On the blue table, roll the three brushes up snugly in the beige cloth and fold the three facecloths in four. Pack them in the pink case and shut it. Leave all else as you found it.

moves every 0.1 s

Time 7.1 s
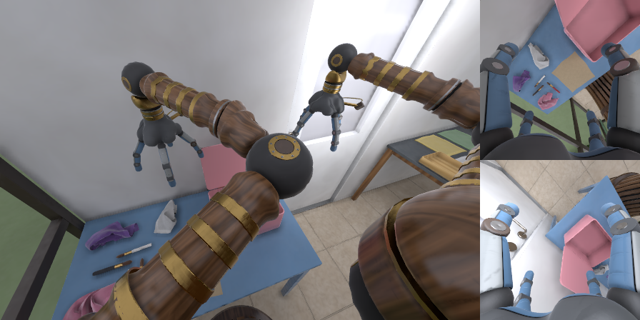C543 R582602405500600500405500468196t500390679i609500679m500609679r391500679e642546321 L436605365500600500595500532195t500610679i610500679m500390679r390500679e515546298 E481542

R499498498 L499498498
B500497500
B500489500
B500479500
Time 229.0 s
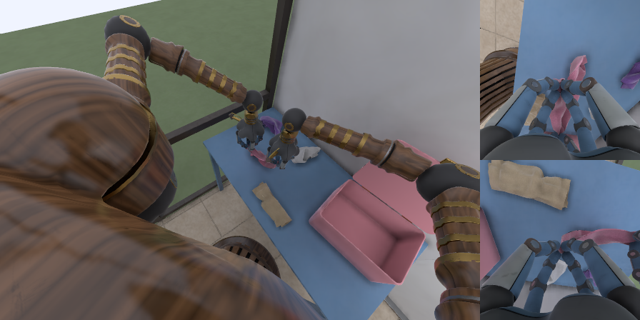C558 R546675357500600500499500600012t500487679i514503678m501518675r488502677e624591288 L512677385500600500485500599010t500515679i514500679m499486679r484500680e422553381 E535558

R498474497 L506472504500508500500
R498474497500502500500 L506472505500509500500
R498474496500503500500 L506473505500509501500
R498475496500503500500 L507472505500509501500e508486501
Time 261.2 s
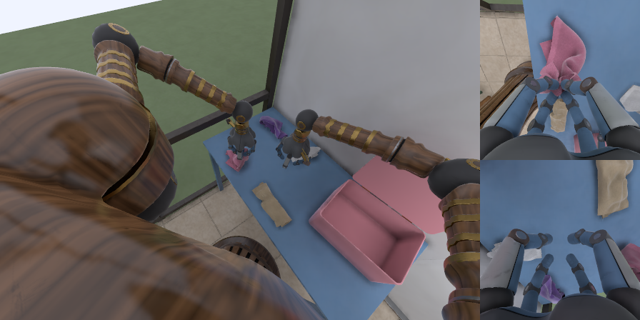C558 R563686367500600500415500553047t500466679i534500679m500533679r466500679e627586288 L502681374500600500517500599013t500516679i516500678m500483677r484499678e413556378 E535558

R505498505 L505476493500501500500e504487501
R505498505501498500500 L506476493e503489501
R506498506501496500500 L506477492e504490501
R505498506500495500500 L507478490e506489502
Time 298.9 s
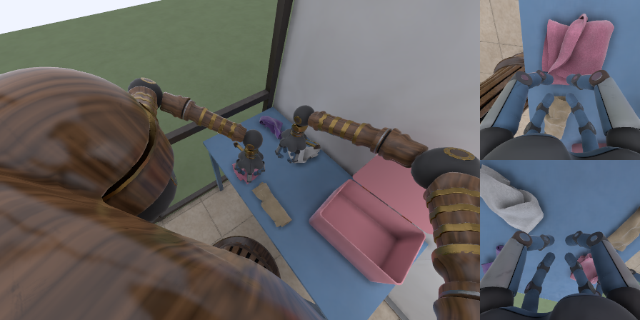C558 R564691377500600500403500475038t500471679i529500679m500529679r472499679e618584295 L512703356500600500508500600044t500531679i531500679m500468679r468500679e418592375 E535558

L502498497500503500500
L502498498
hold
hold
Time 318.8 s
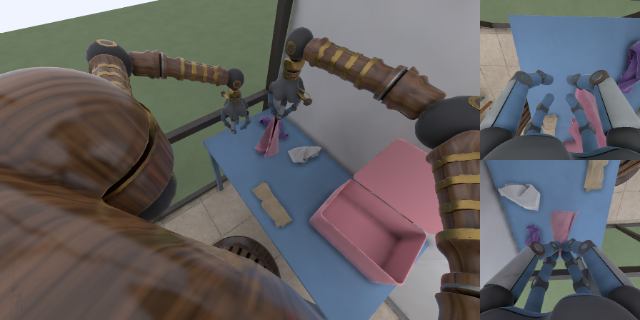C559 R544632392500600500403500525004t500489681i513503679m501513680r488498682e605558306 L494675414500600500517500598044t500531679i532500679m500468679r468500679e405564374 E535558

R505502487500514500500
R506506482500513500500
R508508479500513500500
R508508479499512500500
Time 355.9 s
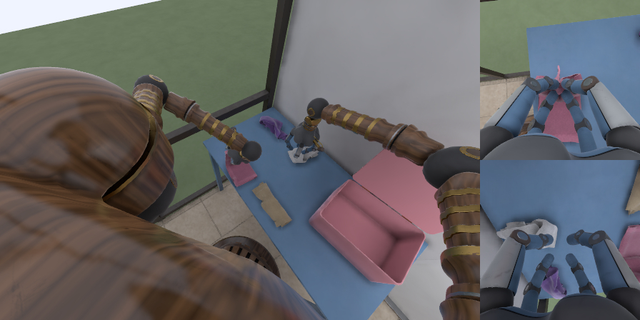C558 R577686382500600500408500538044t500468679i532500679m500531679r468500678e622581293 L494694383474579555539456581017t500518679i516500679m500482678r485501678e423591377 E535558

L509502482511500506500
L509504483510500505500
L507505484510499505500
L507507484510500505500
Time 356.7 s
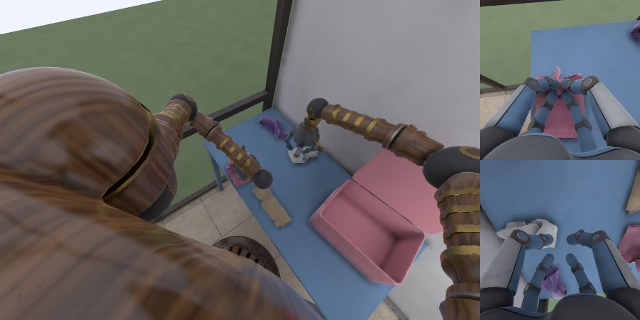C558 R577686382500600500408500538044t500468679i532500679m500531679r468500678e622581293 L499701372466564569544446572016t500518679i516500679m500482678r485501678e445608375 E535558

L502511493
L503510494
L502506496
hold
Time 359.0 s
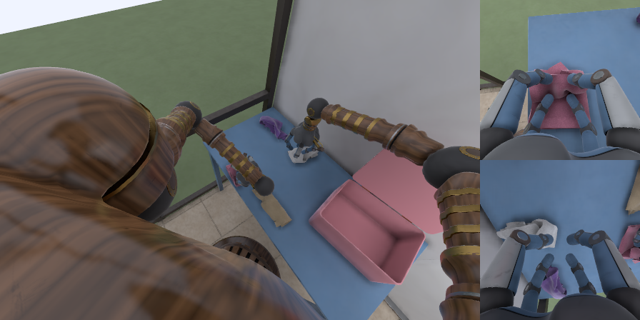C558 R577686382500600500408500538044t500468679i532500679m500531679r468500678e622581293 L502708367467566567543447573048t500534679i534500678m500466679r466500679e448614373 E535558

L501499497
hold
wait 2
L503496493499500499500
L506494487497500499500
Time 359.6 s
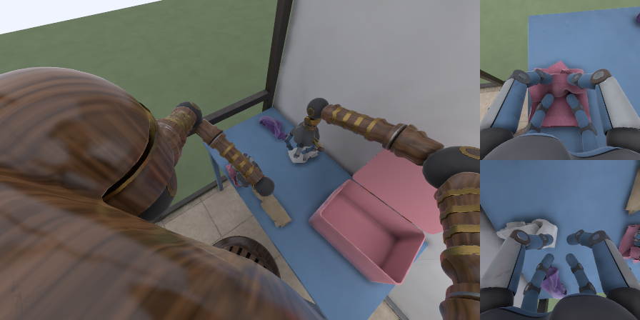C558 R577686382500600500408500538044t500468679i532500679m500531679r468500678e622581293 L502708365468567567543447573048t500534679i534500678m500466679r466500679e449615372 E535558

R500498498 L507494485497500499500
L507494485497500499500
L506494485497500499500
L506493486497500498500
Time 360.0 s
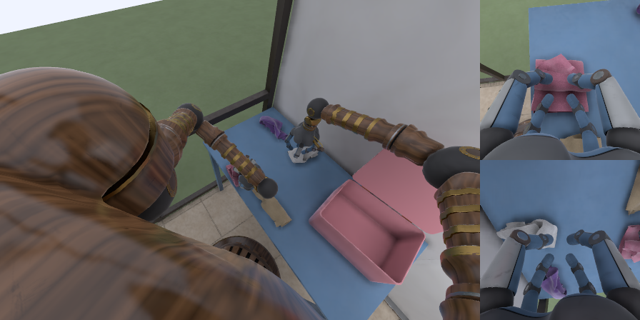C558 R577686382500600500408500538044t500468679i532500679m500531679r468500678e622581293 L505706360469570564542450576048t500534679i534500678m500466679r466500679e450616372 E535558

L506490489496500497500
L506487492493500497500
L505484495491500496500
L504483497490500495500
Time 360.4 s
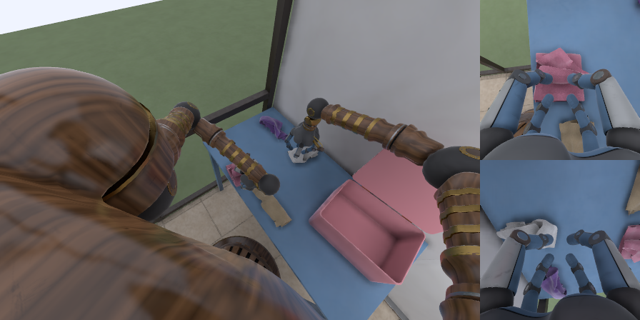C558 R577686382500600500408500538044t500468679i532500679m500531679r468500678e622581293 L507702356472577558540455580048t500534679i534500678m500466679r466500679e446614372 E535558

L503482498490500495500
L504482498490500495500
L505483498489500495500
L504484498490500495500e477494498
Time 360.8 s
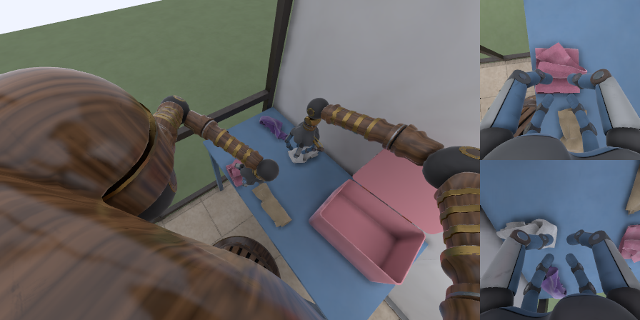C558 R577686382500600500408500538044t500468679i532500679m500531679r468500678e622581293 L510695355479588543536466587048t500534679i534500678m500466679r466500679e436609374 E535558

L502489497494500497500
hold
hold
hold
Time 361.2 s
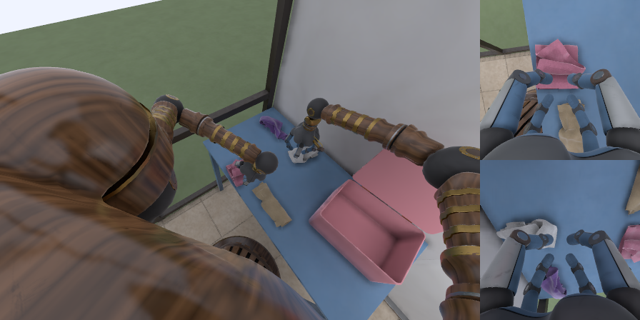C558 R577686382500600500408500538044t500468679i532500679m500531679r468500678e622581293 L510692354481591538536470589048t500534679i534500678m500466679r466500679e433608373 E535558

hold
hold
L500499499
hold
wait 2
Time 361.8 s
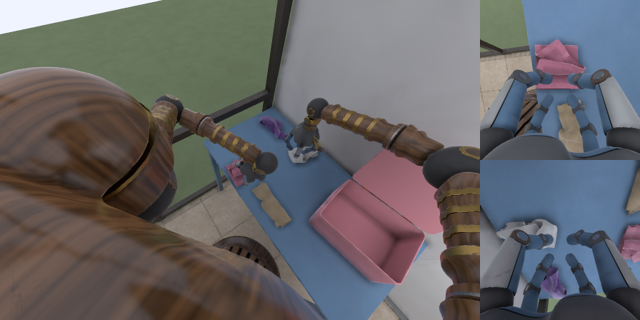C558 R577686382500600500408500538044t500468679i532500679m500531679r468500678e622581293 L510693354481591538536470589048t500534679i534500678m500466679r466500679e432608373 E535558

L495498509497495497500t500505499i506500500m500495499r495500500
L489498521493489493500t500510499i510500500m500490499r490500500
L485498526491487492500t500509500m500491500
L486498525492488493500r495500500
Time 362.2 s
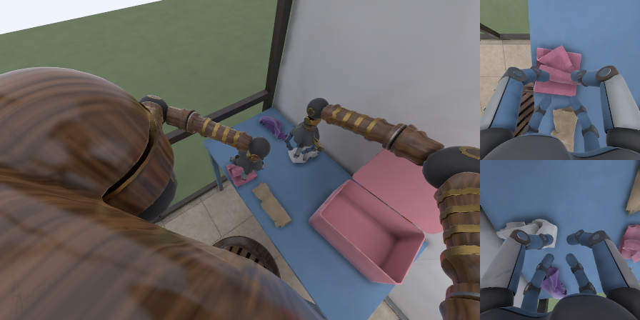C558 R577686382500600500408500538044t500468679i532500679m500531679r468500678e622581293 L506693363485595526519477596066t500543678i543500678m500458679r457500679e419606370 E535558

L487498524492488493500
L488499524492488493500
L488499524492488492500
L488498524492487492500
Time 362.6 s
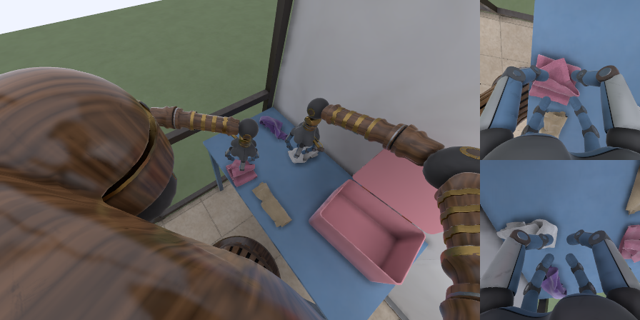C558 R577686382500600500408500538044t500468679i532500679m500531679r468500678e622581293 L501693373492599511499489599068t500544679i544500679m500457679r457500679e405605363 E535558

L487498524492487493500
L487500524492488493500
L486504525495489495500
L486508524498489498500
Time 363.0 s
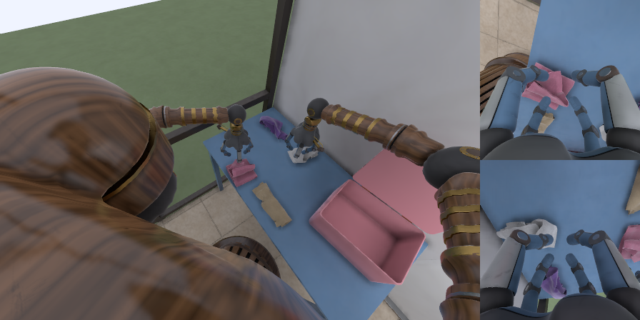C558 R577686382500600500408500538044t500468679i532500679m500531679r468500678e622581293 L495695385499600500480500598068t500544679i544500679m500457679r457500679e397606357 E535558

L487511524500489499500
L486512524501489500500
L485512524501489500500
L486512523501490500500
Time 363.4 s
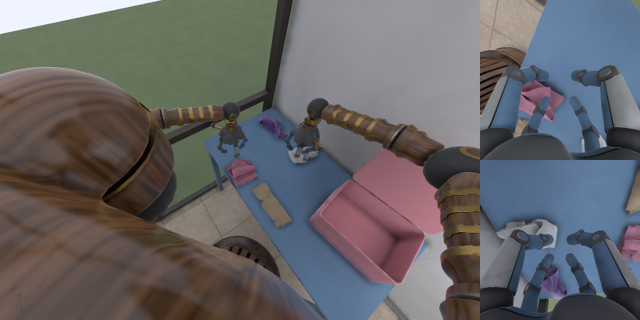C558 R577686382500600500408500538044t500468679i532500679m500531679r468500678e622581293 L489701396500600500464500593068t500544679i544500679m500457679r457500679e395609354 E535558

L490512516501492500500
L495511507501495500500
L499511501
L501511498
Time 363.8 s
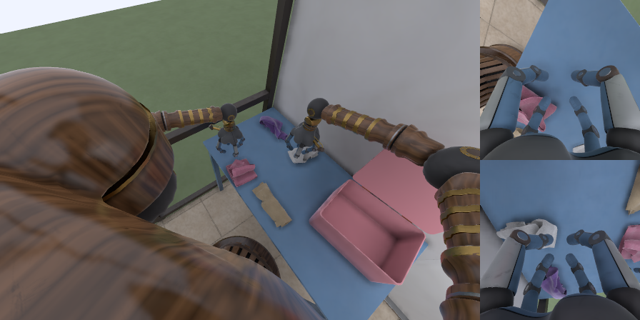C558 R577686382500600500408500538044t500468679i532500679m500531679r468500678e622581293 L487707399500600500458500591068t500544679i544500679m500457679r457500679e396612353 E535558

L501510496
L502508495
L503505492500500500500
L504500489
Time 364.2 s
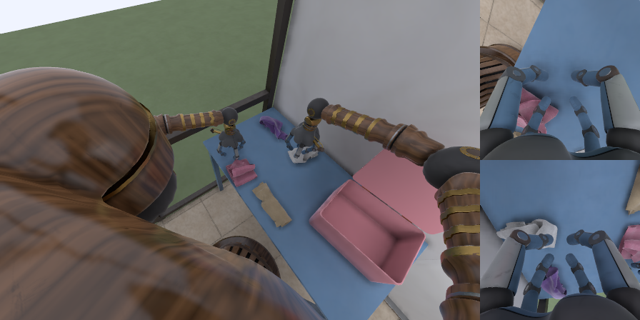C558 R577686382500600500408500538044t500468679i532500679m500531679r468500678e622581293 L488711398500600500458500591068t500544679i544500679m500457679r457500679e397614352 E535558

L505498488
L506498488
L505498488
L505498488
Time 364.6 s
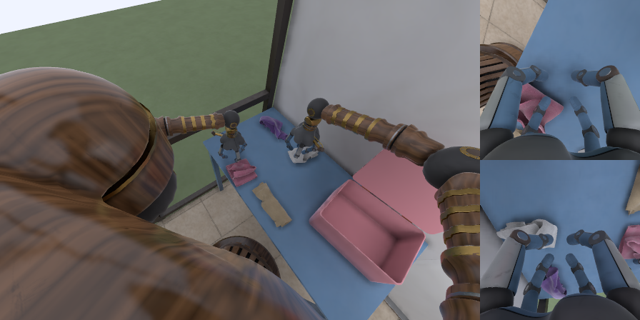C558 R577686382500600500408500538044t500468679i532500679m500531679r468500678e622581293 L490711392500600500458500591068t500544679i544500679m500457679r457500679e397615351 E535558

L506498488
L505499488
L505499487
L506498487
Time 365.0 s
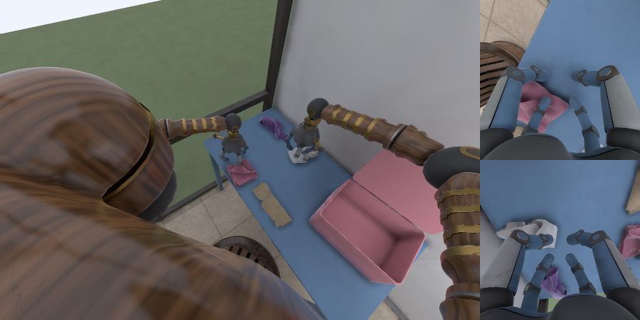C558 R577686382500600500408500538044t500468679i532500679m500531679r468500678e622581293 L492711387500600500458500591068t500544679i544500679m500457679r457500679e397617350 E535558

L506498488
L505498488
L505499488
L505499488
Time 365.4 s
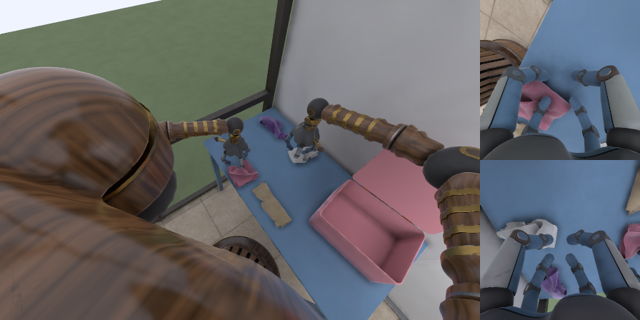C558 R577686382500600500408500538044t500468679i532500679m500531679r468500678e622581293 L495711383500600500458500591068t500544679i544500679m500457679r457500679e397618350 E535558

L505499488m501499500
L505499487
L505498487
L505498488
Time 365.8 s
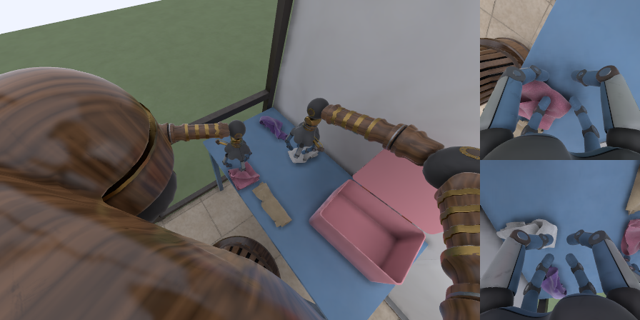C558 R577686382500600500408500538044t500468679i532500679m500531679r468500678e622581293 L497711378500600500458500591068t500544679i544500679m501457679r457500679e398619349 E535558

L505499488m500499500
L505499488
hold
L501498497
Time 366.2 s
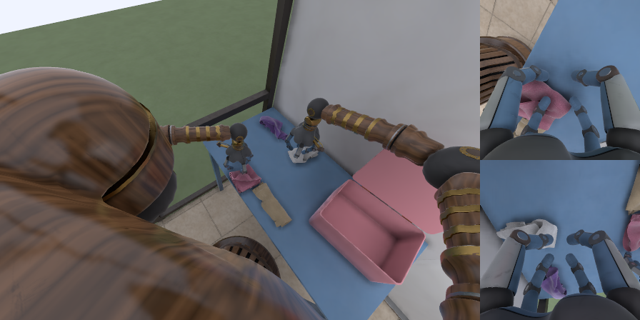C558 R577686382500600500408500538044t500468679i532500679m500531679r468500678e622581293 L498712374500600500458500591068t500544679i544500679m501456679r457500679e399621349 E535558

hold
hold
L500491499m499499501
L500484498
L501483496500502500500
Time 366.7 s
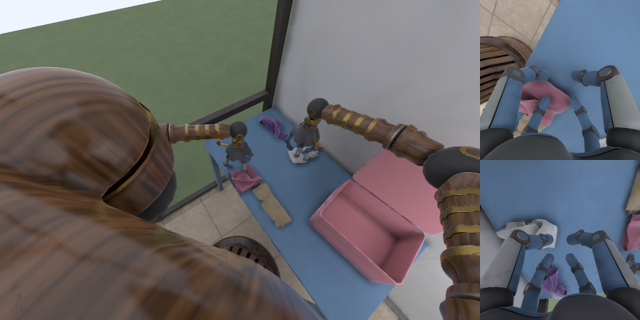C558 R577686382500600500408500538044t500468679i532500679m500531679r468500678e622581293 L498708374500600500458500591069t500544679i544500679m500455679r457500679e398619349 E535558

L502485493500504500500
L503486490500507500500m500501499
L504487488500509500500
L505488486500510500500
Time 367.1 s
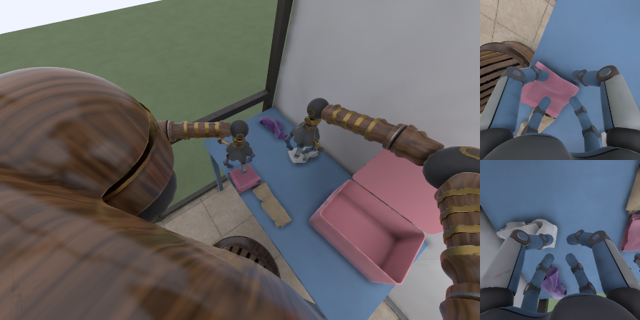C558 R577686382500600500408500538044t500468679i532500679m500531679r468500678e622581293 L500702370500600500469500595068t500544679i544500679m500456679r457500679e398616351 E535558

L505489485500510500500
L504489486500510500500
L503489487500509501500
L503493491
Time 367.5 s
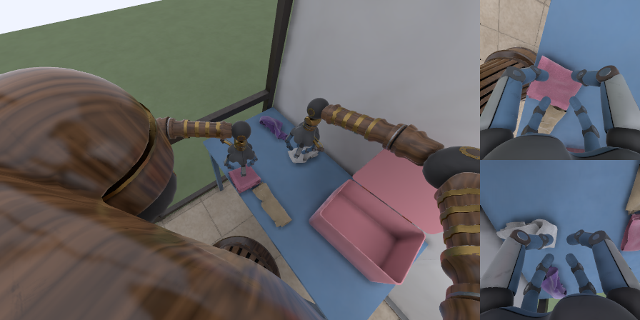C558 R577686382500600500408500538044t500468679i532500679m500531679r468500678e622581293 L501698365500600500483499598068t500544679i544500679m500456678r457500679e398613354 E535558

hold
hold
L500498499
L501496500t500497500i498500500m500502500r502500500
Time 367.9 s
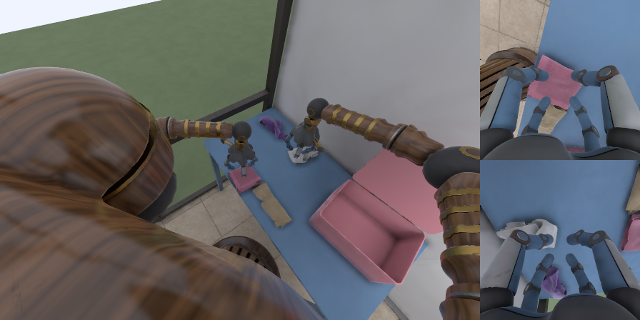C558 R577686382500600500408500538044t500468679i532500679m500531679r468500678e622581293 L501698364500600500483500598068t500544679i544500679m500456678r457500679e399613354 E535558

L508490509500497499500t500492500i492500500m500508500r508500500
L515483518500493500500t500489500i489500500m500511500r511500500
L518480522500490500500t500498499i497500499m500503499r503500499
L519479523500490500500t500493497i490500496m500510496r510500496
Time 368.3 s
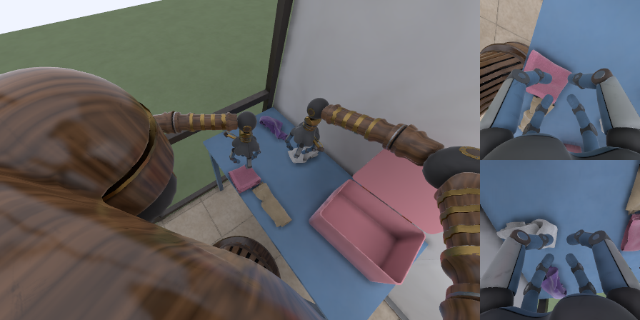C558 R577686382500600500408500538044t500468679i532500679m500531679r468500678e622581293 L508692373500600500472500596051t500536678i535500678m500465678r465500678e403613358 E535558

L518479523500491500500t500497500i496500500m500504500r503500500
L517480522500491500500t500497499i495500499m500505499r505500499
L518482523501491500500t500493497i490500496m500510496r511500496
L519485524501492500500t500502501i503500501m500497501r498500501
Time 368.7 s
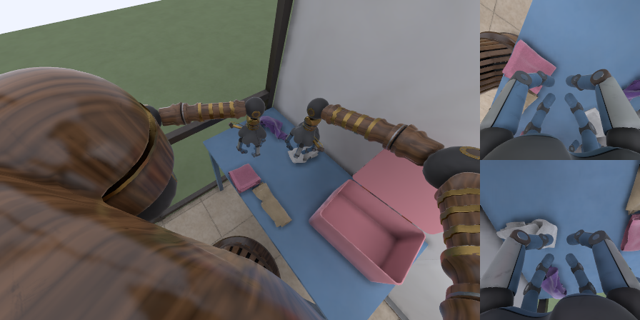C558 R577686382500600500408500538044t500468679i532500679m500531679r468500678e622581293 L516684384500600500459500591035t500528676i526500675m500474675r474500675e412611364 E535558

L521489525501493500500t500499501i497500500m500502500r502500500
L521493526501493500500t500504503i505500504m500495504r494500504
L521494526501494500500t500499500i499500500m500501500r501500500
L521494525501494499500t500494498i492500497m500508497r509500497
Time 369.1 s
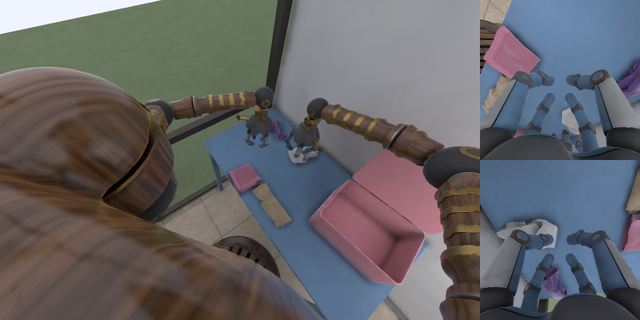C558 R577686382500600500408500538044t500468679i532500679m500531679r468500678e622581293 L525682396499600500450500586040t500530678i529500677m500471677r471500678e422610369 E535558

L522493526501494499500t500501501i502500501m500498501r498500501
L521493526501494500500i505500502
L521494526501494500500
L521494526501493500500t500501500
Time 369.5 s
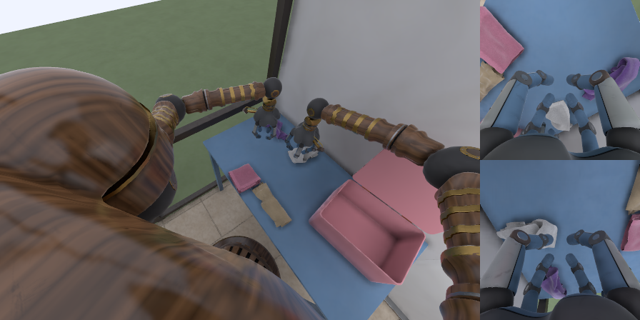C558 R577686382500600500408500538044t500468679i532500679m500531679r468500678e622581293 L533680406499600499443500582043t500532679i531500678m500469679r469500679e434607374 E535558

L522493526501493499500
L520494524501494499500
L512496514
hold
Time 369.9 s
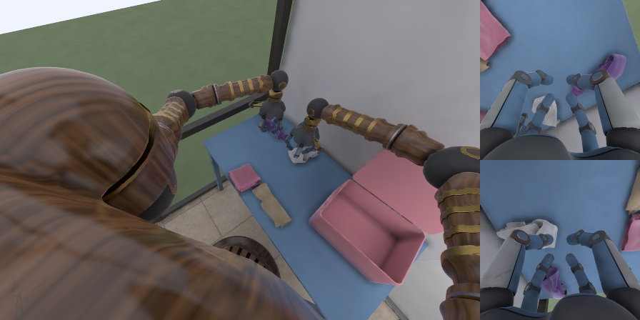C559 R577686382500600500408500538044t500468679i532500679m500531679r468500678e622581293 L541678416500600499436500577043t500532679i531500679m500469679r469500679e444605376 E535558

hold
hold
hold
hold
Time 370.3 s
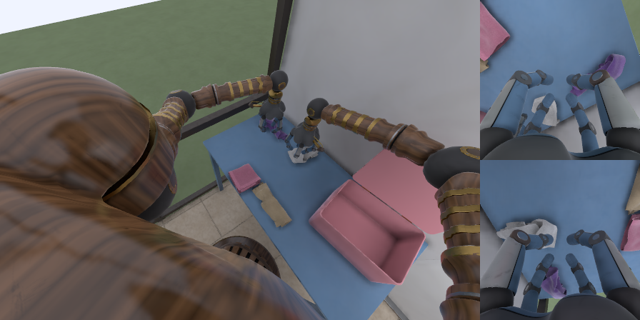C558 R577686382500600500408500538044t500468679i532500679m500531679r468500678e622581293 L541678416500600500436500577043t500532679i532500679m500469679r469500679e444605376 E535558

R499496487500501500500 L509503496500496500500e512501501
R498494475500503500500 L518507492500493500500
R499493470501504500500 L522507490500493500500
R499493470500504501500 L521507490500493500500
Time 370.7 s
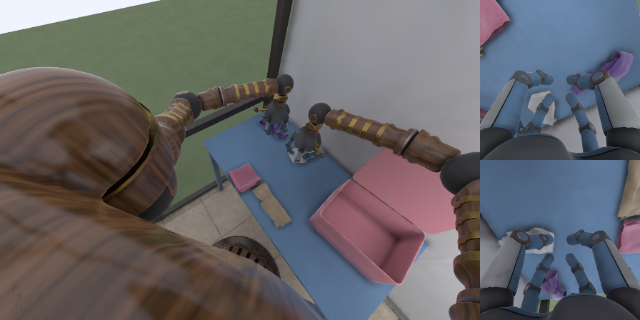C559 R576684372500600501409500542044t500468679i532500679m500531679r468500678e628579288 L548682414500600499429501571043t500532679i532500679m500469679r469500679e449606376 E535558

R498493471499504501500e513497489 L520508491501492500500
R498494472499504500500 L520508492501492500500
R497494472500504500500 L520508492500493500500
R498494472500504500500 L520508492500493500500
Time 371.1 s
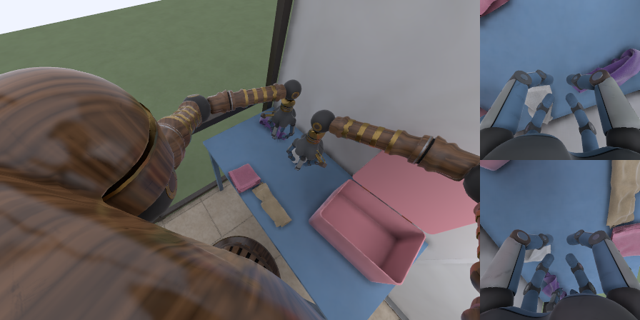C558 R575682360500600501412500548044t500468679i532500679m500531679r468500678e635577282 L557686410500600499422500562043t500532679i532500679m500469679r469500679e458609375 E535558

R498494473499504500500 L520509491501493500500
R498494475499503500500 L521510490501494500500
R497495478499503500500e507499492 L520512490500494500500e522505495
R497496481499503501500e506499494 L520514489500494499500e523505495
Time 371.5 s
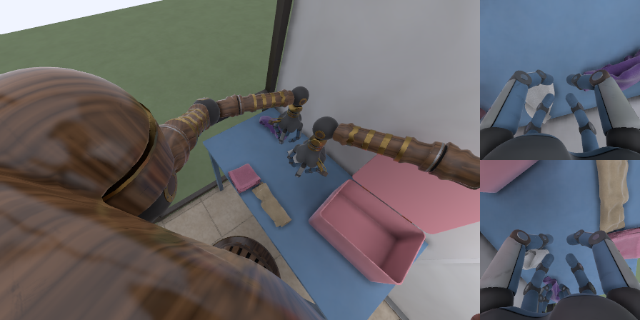C558 R574680350500600500415500552044t500468679i532500679m500531679r468500678e640576277 L566692407500600499416500554043t500532679i532500679m500469679r469500679e466612374 E535558

R497496482500502501500 L520515489501494499500
R497496482500502500500 L521514489501495500500
R497496481500503500500 L521513489500495500500
R497496481499503500500 L521514489500495500500
